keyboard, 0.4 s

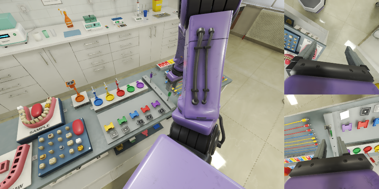R 170 497 499, -8 99 12, -86 -1 -51, 36. L -534 306 -235, 0 100 0, -61 0 -80, 94. Base. Head -53 48. Camera 649, 0 75 66, 100 0 0

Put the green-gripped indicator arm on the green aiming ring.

R> f2
